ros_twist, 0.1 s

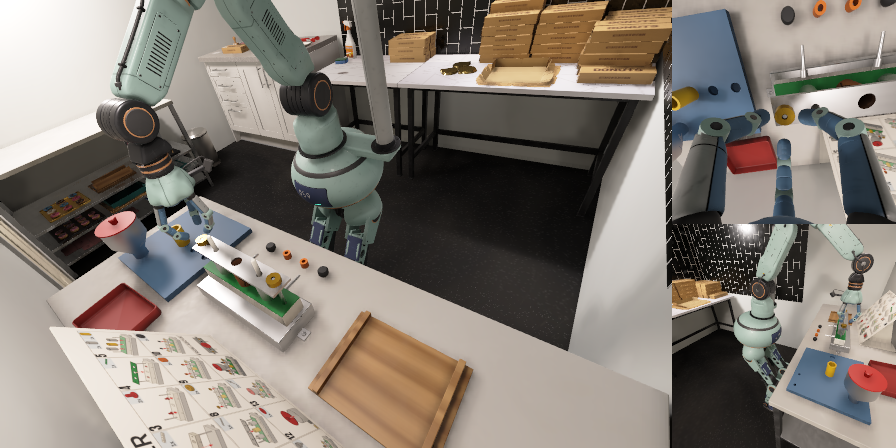R 448 30 995, 0 0 -100, 61 79 0, 39, tips 0 -27 147, 24 14 147, -24 14 147. Base. Camera 633 653 1397, -54 -53 -65, -58 79 -17

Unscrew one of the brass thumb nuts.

twist: {linear: {x: 0.003, y: 0.004, z: -0.076}, angular: {x: 0.00, y: 0.00, z: 0.00}}
gripper: {position: 0.038}
thumb: {thumb_x: 0.000, thumb_y: 0.000, thumb_z: 0.000}
index: {index_x: 0.000, index_y: 0.000, index_z: 0.000}
middle: {middle_x: 0.000, middle_y: 0.000, middle_z: 0.000}
cmd_vel: {linear: {x: 0.000, y: 0.000}, angular: {z: 0.00}}
